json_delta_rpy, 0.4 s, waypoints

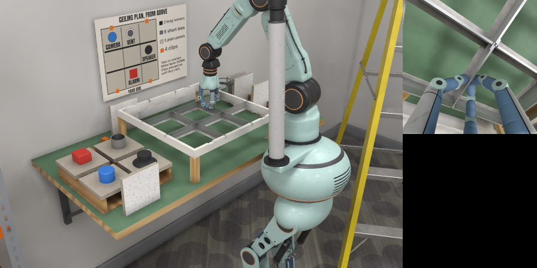R 397 55 134, -1 1 -100, 1 100 1, 5, tips 0 -11 146, 7 7 145, -7 7 144. Base. Camera -790 1264 891, 63 -62 -47, -70 -72 0

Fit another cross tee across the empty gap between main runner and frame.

{"arm": {"position": {"x": -4.8, "y": -14.8, "z": 35.4}, "rotation": {"roll": -0.2, "pitch": 0.2, "yaw": -3.4}, "grip": 0.24, "thumb": {"thumb_x": 0.0, "thumb_y": -14.9, "thumb_z": 0.7}, "index": {"index_x": 14.3, "index_y": 6.3, "index_z": 2.2}, "middle": {"middle_x": -13.9, "middle_y": 5.9, "middle_z": 2.9}}, "base": {"forward": 0.0, "left": -0.1, "turn_left": 0.0}}
